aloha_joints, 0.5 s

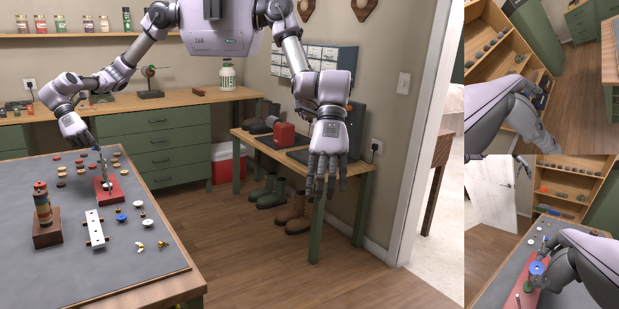R joints 0 44 103 83 -82 -27, 390 -346 183, -33 27 -91, 70 71 -4, 14, tips 14 26 124, 22 65 126, 5 45 63, -12 42 56, -28 39 51. L joints 24 25 91 25 -78 0, 592 424 254, 0 0 -100, -100 0 0, 96, tips 15 12 123, 26 -105 124, 5 -106 125, -16 -106 122, -40 -102 103. Torso joints 754. Base. Camera 1306 455 584, -89 -29 -36, -31 95 0
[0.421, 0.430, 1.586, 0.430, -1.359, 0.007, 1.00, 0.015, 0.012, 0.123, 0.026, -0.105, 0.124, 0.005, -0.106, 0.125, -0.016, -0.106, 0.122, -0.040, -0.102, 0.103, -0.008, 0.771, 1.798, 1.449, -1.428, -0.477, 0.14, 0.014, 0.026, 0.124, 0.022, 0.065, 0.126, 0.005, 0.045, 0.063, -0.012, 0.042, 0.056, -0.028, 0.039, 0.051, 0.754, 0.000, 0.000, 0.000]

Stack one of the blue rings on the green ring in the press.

[0.421, 0.431, 1.586, 0.430, -1.359, 0.007, 1.00, 0.015, 0.012, 0.123, 0.026, -0.105, 0.124, 0.005, -0.106, 0.125, -0.016, -0.106, 0.122, -0.040, -0.102, 0.103, -0.043, 0.738, 1.808, 1.414, -1.412, -0.489, 0.00, 0.017, 0.038, 0.121, 0.021, 0.053, 0.122, 0.005, 0.045, 0.063, -0.012, 0.042, 0.056, -0.027, 0.039, 0.052, 0.754, 0.000, 0.000, 0.000]
